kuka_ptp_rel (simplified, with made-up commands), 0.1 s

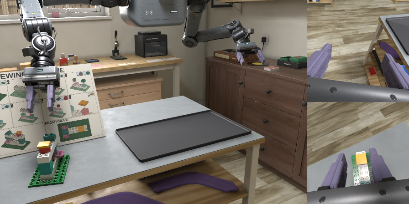R joints 74 89 -96 95 -24 -17 -76, 535 -617 213, 69 -20 -70, -28 -96 0, 44. L joints -43 9 55 135 -66 -6 -146, 295 395 202, 82 -27 -51, -34 -94 -5, 94. Torso joints 655. Base. Camera 1356 -631 471, -86 39 -32, 42 91 -3

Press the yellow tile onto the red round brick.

R: PTP_REL {A1 -0.53, A2 -0.86, A3 -0.26, A4 -1.06, A5 0.83, A6 0.19, A7 -0.07}
R: GRIP(3.7)
